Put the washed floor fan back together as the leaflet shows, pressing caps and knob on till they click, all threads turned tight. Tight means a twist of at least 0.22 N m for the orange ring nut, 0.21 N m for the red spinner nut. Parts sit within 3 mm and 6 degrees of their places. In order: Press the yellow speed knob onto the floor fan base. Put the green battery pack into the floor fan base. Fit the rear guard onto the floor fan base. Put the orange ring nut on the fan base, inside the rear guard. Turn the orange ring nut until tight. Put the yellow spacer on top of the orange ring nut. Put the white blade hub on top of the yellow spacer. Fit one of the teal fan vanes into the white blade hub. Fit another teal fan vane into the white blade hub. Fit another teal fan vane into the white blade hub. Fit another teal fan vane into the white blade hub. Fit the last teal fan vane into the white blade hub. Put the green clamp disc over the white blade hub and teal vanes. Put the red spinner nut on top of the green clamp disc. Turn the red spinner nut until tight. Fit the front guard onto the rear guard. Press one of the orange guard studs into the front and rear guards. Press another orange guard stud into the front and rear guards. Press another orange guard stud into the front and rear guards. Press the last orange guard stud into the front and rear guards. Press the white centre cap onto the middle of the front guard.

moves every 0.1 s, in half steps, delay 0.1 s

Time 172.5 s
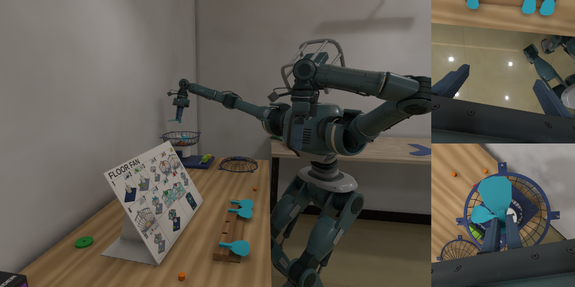C513 R441553645481597482431500573011e521525642 L563544443500600500533500595110e634507426

hold
hold
hold
hold
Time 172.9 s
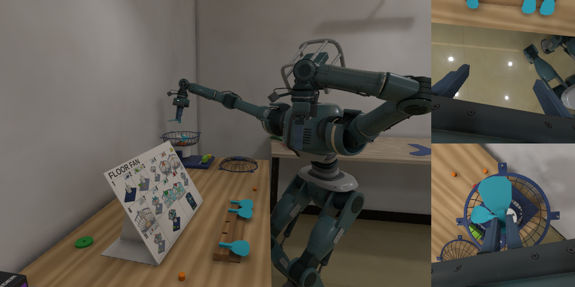C513 R441553645481597483431500573011e521525642 L563545443500600500533500595110e634507426

hold
R497520497
R494542493
R493562490
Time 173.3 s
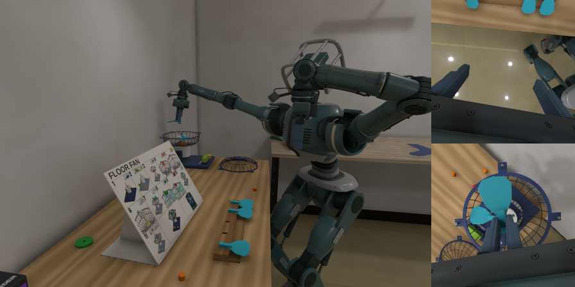C513 R441556645481597483431500573011e522525643 L563545443500600500533500595110e634506426

R494570489500498500500
R494562493
R497546497
R499524497
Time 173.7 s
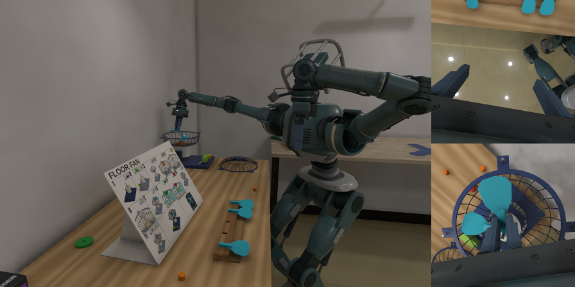C513 R439569643481597483431500572011e523531646 L563545443500600500533500595110e634507426

R500508500
hold
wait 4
R500502500500502500500
R499506502500504500500
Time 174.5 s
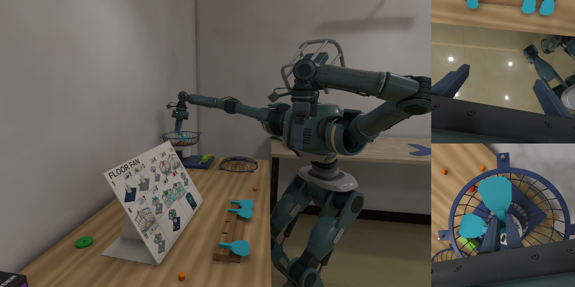C513 R440571643481597483431500572011e523533647 L563545443500600500533500595110e634507426

R499510502500506500500
R499510502502506501500
R499510502
R500510500500502500500
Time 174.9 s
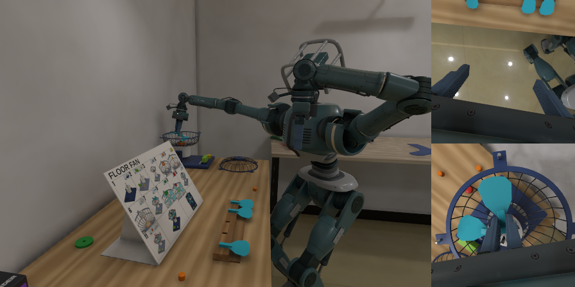C513 R439573643480597484434499575011e524533648 L563545443500600500533500595110e634507426

R500512500
R500512500
R500510500
R500510500
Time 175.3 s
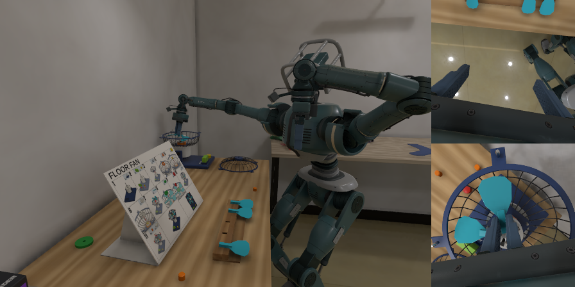C513 R439575643480597484434499575011e524534648 L563545443500600500533500595110e634507426

R500510500
R500510500
R500508500
hold
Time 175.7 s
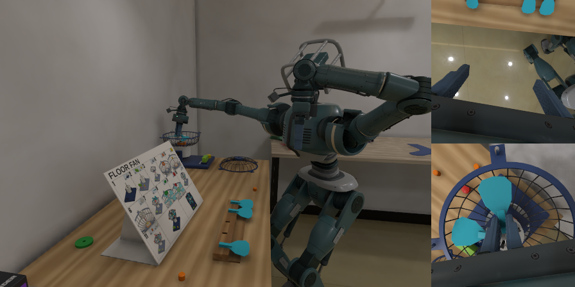C513 R439578643480597484434499575011e524535649 L563545443500600500533500595110e634507426

hold
R500500500500500500511
hold
hold
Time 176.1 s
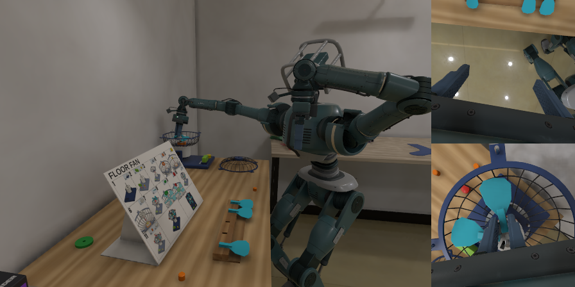C513 R439578643480597484434499575021e525535649 L563545443500600500533500595110e634507426

hold
R501496498
R504470491500496500500
R511448476500490500508
R526462437500478500500
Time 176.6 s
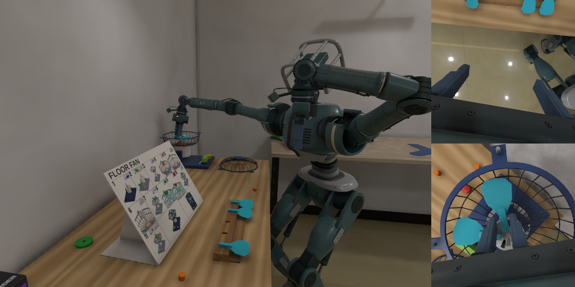C513 R440575642481597484434499575022e525535649 L563545443500600500533500595110e634507426

R541492402501466498500
R549512390501458498500
R551518385499456497500e509502509
R552520383499456497500
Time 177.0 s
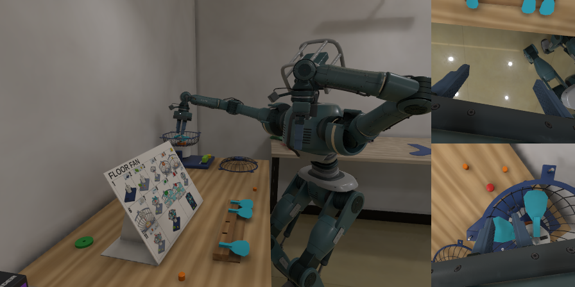C513 R447571625485597481418499558030e527535652 L563545443500600500533500595110e634507426

R554520384501458498500
R554522384500456500500
R552520383498456499500
R551520385499458497500
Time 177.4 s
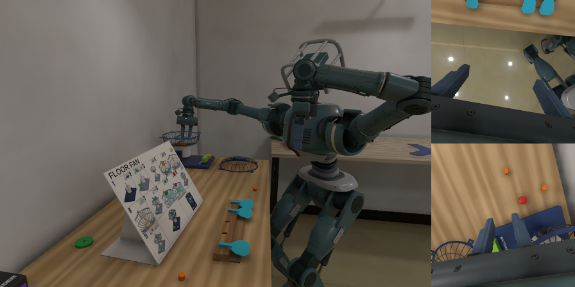C513 R459576600492597478404499529030e526535651 L563545443500600500533500595110e634506426

R550520387501458498500e473484466
R552520387500458500500
R552518387500458500500
R551518389501458498500
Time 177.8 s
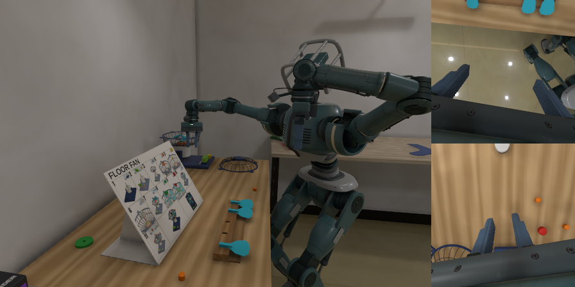C513 R471581572501597477400499493030e518532640 L563545443500600500533500595110e634507426

R550520387499456497500
R549520388498458499500e463488427
R551520389500458500500
R552518387502458501500
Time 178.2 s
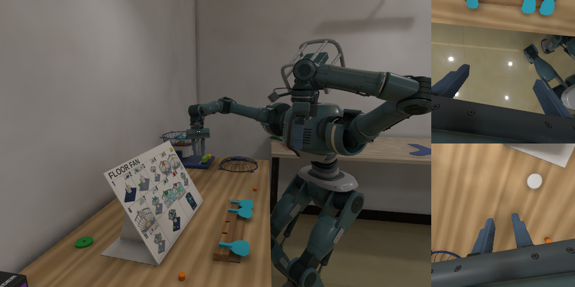C513 R481584551508597479406500466030e512530629 L563545443500600500533500595110e634506426

R549518388500458500500
R549518390500458500500
R551520389499458502500
R551520389499458502500
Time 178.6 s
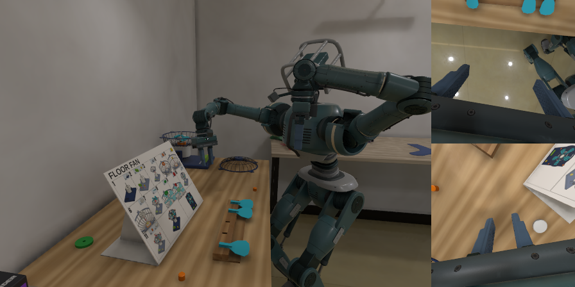C513 R492588527514598484422501437030e505530608 L563545443500600500533500595110e634506426

R550518387500458500500
R549518388500458500500
R549520388499458502500
R548520392499458502500
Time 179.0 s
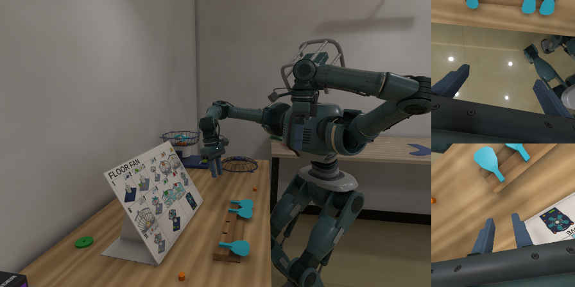C513 R503593502518598489446501416030e505533582 L563545443500600500533500595110e634506426

R549522390499458502500
R545538399499462502500
R537556416499468502500
R523566449499480502500
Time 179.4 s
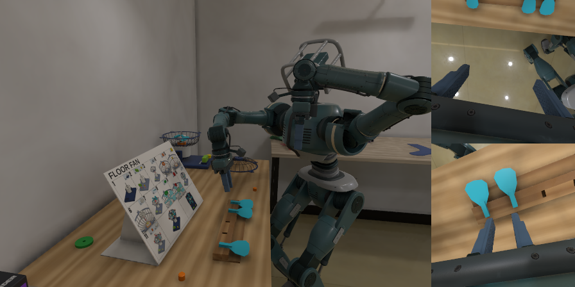C513 R514598479520598495474501404030e514539556 L563545443500600500533500595110e634506426

R506562481499492502500
R496538498
R497514501
hold
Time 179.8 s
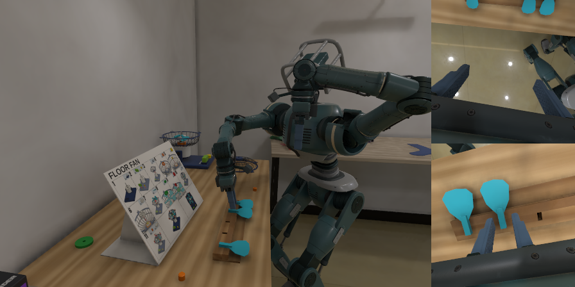C513 R517610473520598497483501401030e520546547 L563545443500600500533500595110e634506426

hold
hold
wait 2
R501510503501500498496
R502522505
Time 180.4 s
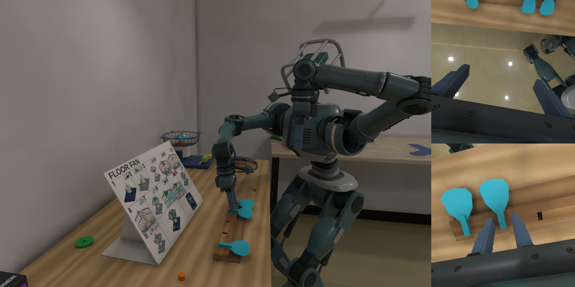C513 R517610473520598497483500401030e520546547 L563545443500600500533500595110e634507426

R502526505
R501522503
R500514500
hold
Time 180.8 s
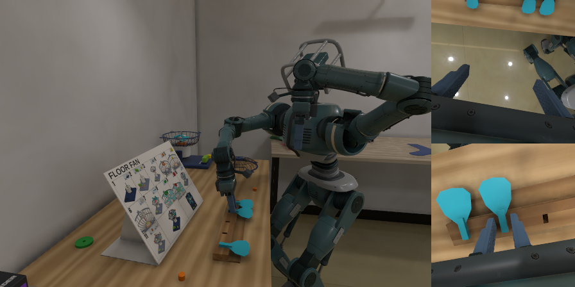C513 R517615473521598497483501402026e519549548 L563545443500600500533500595110e634507426

hold
R500500500502500501474
hold
R500498500500500500500
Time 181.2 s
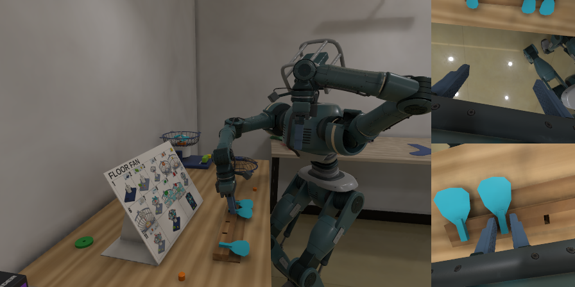C513 R517616473520598498483502402019e520549547 L563545443500600500533500595110e634507426

hold
hold
hold
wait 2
R499466502
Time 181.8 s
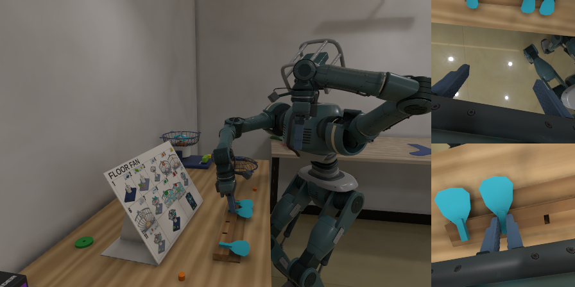C513 R517616473521598498483501402012e520549547 L563545443500600500533500595110e634507426

R497430507500498500500
R487408529500488500500
R478406554501476498500
R465424583501464498500
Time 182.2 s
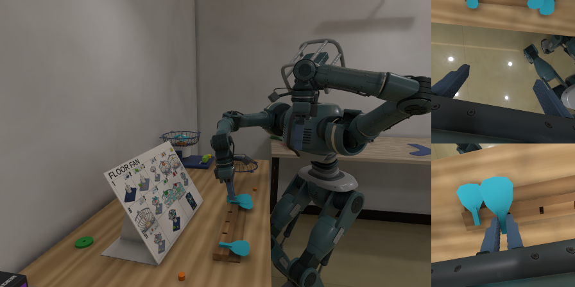C513 R515600478520598499489501401012e517542551 L563545443500600500533500595110e634506426

R458448604501454498500e459462582
R453464615499450497500
R454472618501450498500
R452476619502448496500
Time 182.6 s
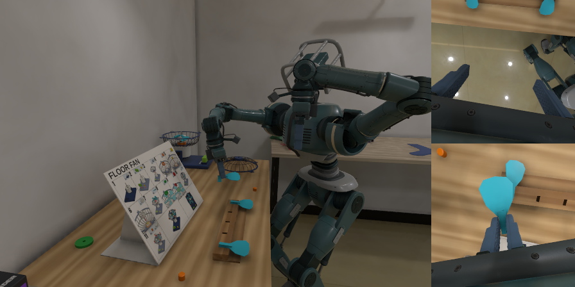C513 R506589500520598505522500402012e508534569 L563545443500600500533500595110e634507426

R451476620502446496500
R452474619501448498500
R452474619502448501500
R451476616503448499500
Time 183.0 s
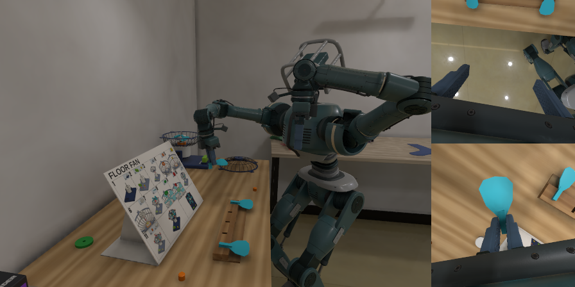C513 R496584525518598512558500418012e504531589 L563545443500600500533500595110e634507426

R450474618503448499500
R450474618503450499500e511488584
R448474617503448499500e519474581
R449474615501448498500e524476579
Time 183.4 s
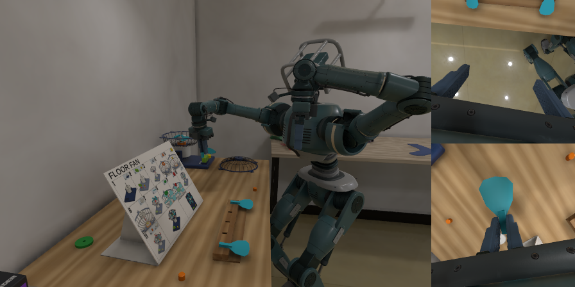C513 R485578551512597520584500446012e505529608 L563545443500600500533500595110e634506426

R449474615501448498500e527486578
R452474614503448499500e529488572
R451472616502448501500e531490568
R449474615502448501500e534498567
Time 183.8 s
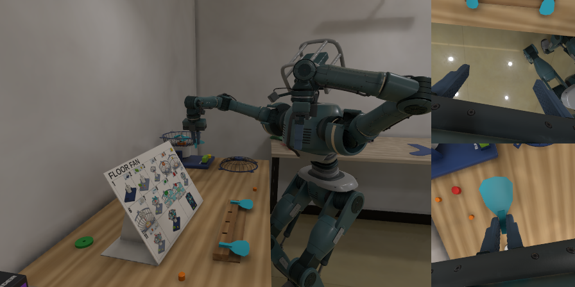C513 R474572576504597523598500482012e511525624 L563545443500600500533500595110e634507426

R449474615503448499500
R449474615503448499500
R450474613502448501500
R448474613502448501500
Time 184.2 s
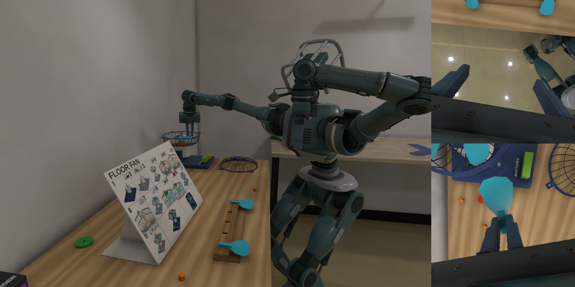C513 R463567601495597524598500520012e518526638 L563545443500600500533500595110e634507426

R448474613502448501500
R450472613502446501500
R449472615504446502500
R450474613504448502500e514494513
